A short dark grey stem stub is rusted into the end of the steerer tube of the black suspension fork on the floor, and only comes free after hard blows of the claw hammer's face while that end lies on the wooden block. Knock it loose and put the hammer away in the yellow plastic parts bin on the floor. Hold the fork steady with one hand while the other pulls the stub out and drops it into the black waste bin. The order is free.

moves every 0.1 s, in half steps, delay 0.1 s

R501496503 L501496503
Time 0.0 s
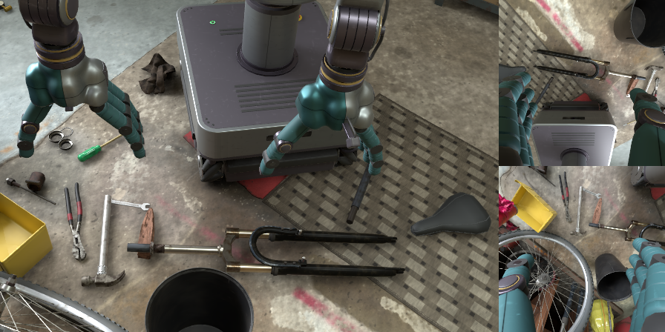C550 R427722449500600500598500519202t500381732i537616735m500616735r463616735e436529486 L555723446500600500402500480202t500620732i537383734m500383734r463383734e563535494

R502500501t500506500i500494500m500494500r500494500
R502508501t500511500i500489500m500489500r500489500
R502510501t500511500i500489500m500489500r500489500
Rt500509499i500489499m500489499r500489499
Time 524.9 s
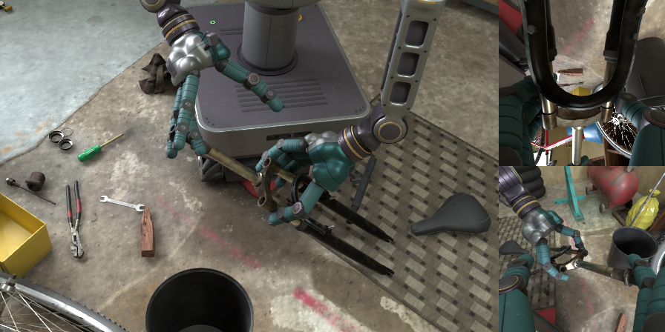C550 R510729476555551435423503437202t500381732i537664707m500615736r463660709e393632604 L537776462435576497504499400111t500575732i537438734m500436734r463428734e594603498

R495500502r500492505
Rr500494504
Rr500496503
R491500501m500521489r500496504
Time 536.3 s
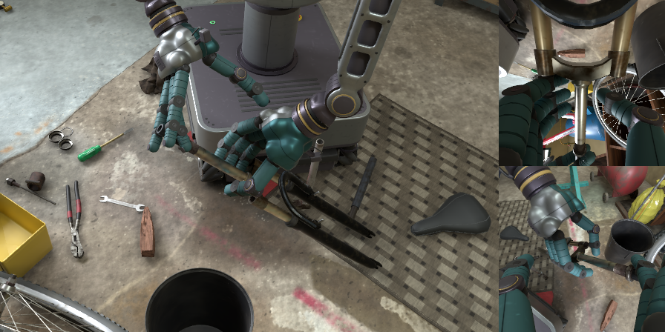C550 R502727477554561442427500432202t500381732i537664707m500619734r463672699e383616590 L509758462436577498505501400053t500545732i537463734m500464734r463464735e579584493

Rr500504494 Lt500497500i500501500m500501500r500501500
Rm500516492r500504494 Lt500495500r500499500
Rr500504493 Lm500499501r500499501
Lt500499500m500501500r500499500
Rm500516492r500505493 Lt500495498i500503499m500503499r500503499
Rm500515493r500505493 Lt500498500i500499500m500499500r500500499
Rr500505493 Lm500499500r500499500
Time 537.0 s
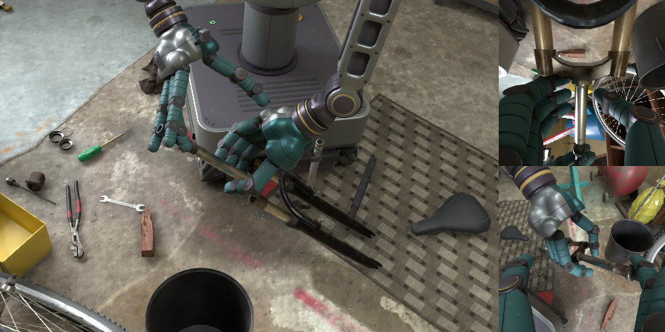C550 R502727477554561442427500432202t500381732i537664707m500619734r463672699e383616590 L509758462436577498505501400045t500539731i537466734m500466734r463465734e579584493

Rr500505493
Rm500514494r500505493
Rm500513494r500505493
Rr500505493
Rm500512494r500505492 Lt500499500i500501500m500501500r500501500
Rm500511494 L498496504t500495500i500504500m500504500r500504500
Rm500511495r500506492
Rm500511495r500506492 L500496504i500504500m500504500r500504500
Rr500506492 L501496503t500496500i500504500m500504500r500504500
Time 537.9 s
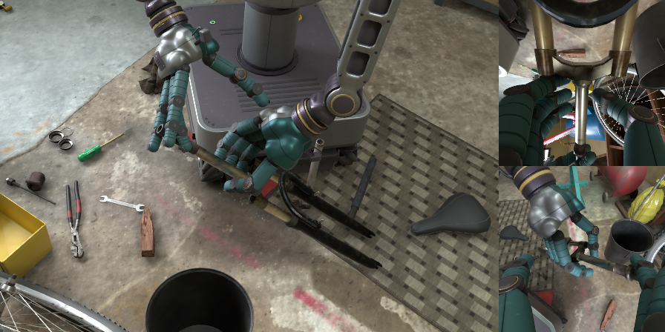C550 R502727477553561442427500432202t500381732i537664707m500618734r463672699e383617590 L509758463436577498505501400040t500536732i537467734m500467734r463467734e579584493

Rm500510495r500506492 Lt500496500i500504500m500504500r500504500
Rr500506491 Lt500496500i500504500m500504500r500504500
Rr500506491 Lt500496500i500504500m500504500r500504500
Rm500510495 Lt500496500i500504500m500504500r500504500
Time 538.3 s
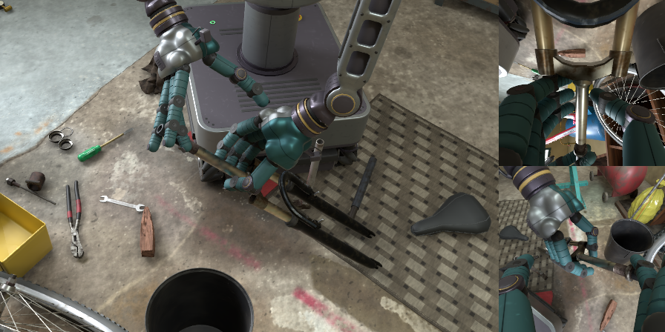C550 R502727477553561442426499432202t500381732i537664707m500618734r463672699e383617590 L509758463436577498505501400031t500531732i537471734m500472734r463471734e579584493

Rr500506491 Lt500496500i500504500m500504500r500504500
Rr500507491 Lt500496500i500505500m500504500r500504500
Rm500510496 Lt500496500i500505500m500504500r500504500
Lt500496500i500505500m500504500r500504500
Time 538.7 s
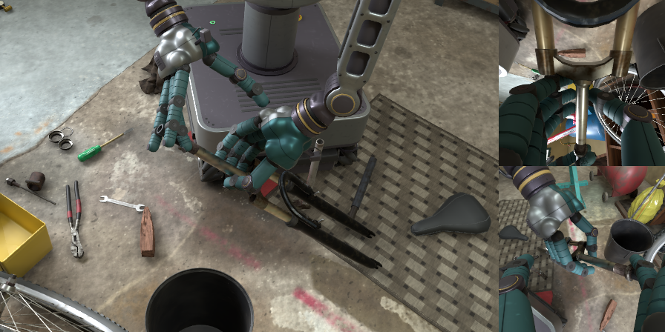C550 R502727477553561442426499432202t500381732i537664707m500617734r463672699e383617590 L508758463436577498505501400022t500527732i537475735m500476734r463476734e579584493

Rr500507491 L502496501500500500500t500496500i500506499m500504500r500504500
Rm500502499r500506491 Lt500499499i500501500m500504500r500504500
R504494502m500499500 Lm500504500r500504500
Rm500498501r500507491 Lm500504500r500504500
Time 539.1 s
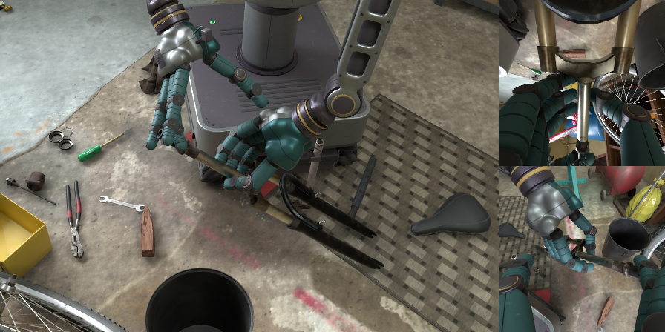C550 R501727477551563441426497433202t500381732i537664707m500624732r463672698e383617590 L509758462436577498505501400018t500527733i537478735m500481734r463480734e579584493

Rm500497501 Lm500504500r500504500
Rm500496501r500507490 Lm500504500r500504500
Rm500496502r500507490 Lm500505500r500505500
Rm500495502r500508490 Lt500497499i500502500m500501500r500501500
Rm500495502r500508489 Lt500489496i500505498m500503498r500503498
Rm500495502r500508489 Lt500482493i500509497m500506497r500506497
Rm500496502r500508489 Lt500479492i500509496m500509496r500508496
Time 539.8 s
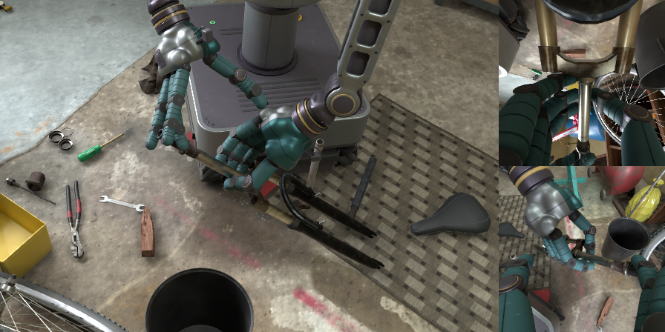C550 R501727477550563441426496433202t500381732i537664707m500619733r463672699e383617590 L509758463436577498505501400015t500529732i537480735m500486735r463486735e579584493

Rr500508489 Li500509497
Rm500498501r500508489 Lr500508497
Rm500498501r500508489
Rm500500501r500506491 Li500509497m500508497r500508497
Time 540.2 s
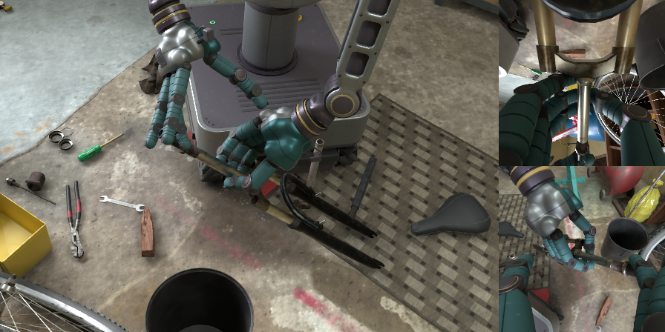C550 R501727477549563441426495433202t500381732i537664707m500615735r463674697e383617591 L509759463436577498505502400008t500524731i537482734m500488734r463487733e579584493

Rm500501499r500501498 Lm500509497r500510497
Rr500495505 Lt500489496m500511496r500511496
Rm500501499r500494506 Li500503499r500511496
Rr500497503
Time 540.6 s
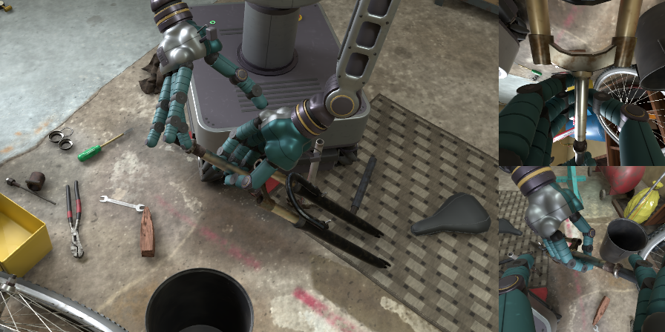C550 R501727477548564441427492432202t500381732i537664707m500615735r463670701e383617589 L509759463436577498505501400000t500518729i537488732m500490734r463489734e579585493

Rt500505500m500496500r500498502
R499496502497498497500t500511500m500490500 Lt500488496m500510496r500510496
R499496502496498494500t500512500m500488500
R497496503495496491500t500510500m500489500
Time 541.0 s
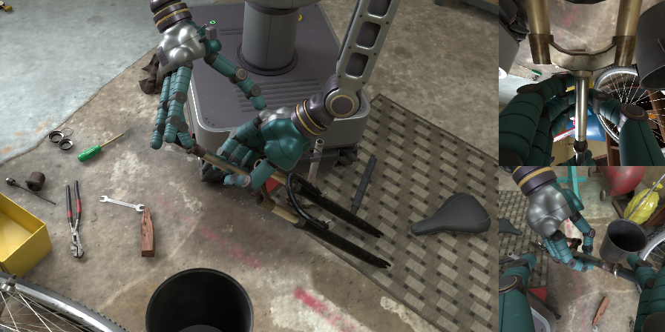C550 R501727477549563440427492432192t500388732i537664707m500609735r463663708e383617590 L508759463436577498504501400000t500518730i537488732m500490733r463490734e579585493

R497494503493496491500t500508500m500489500
R496494500492496488500t500506500m500489500
R494494500493496486500t500506500m500489500
R491494501492494484500t500507500m500489500
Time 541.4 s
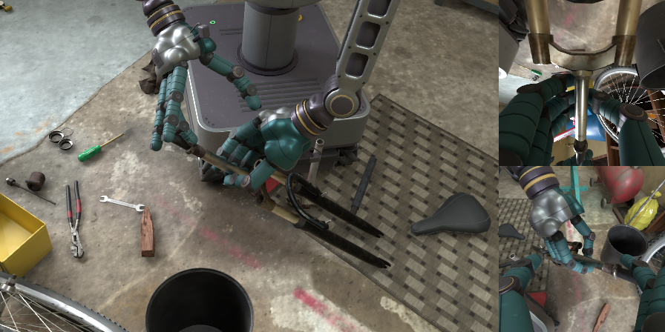C550 R500726477555557439429493430169t500398732i537664707m500595735r463663708e384618596 L508759463436577498504501400000t500518730i537488732m500490733r463490734e579585493

R491494501492494484500t500508500m500490500 Li500503500m500510496r500511496
R493496501490494483500t500508500m500496500
R495494502489496485500t500508499m500496499 Lt500488495m500511495r500512495
R493494501491496485500t500508499
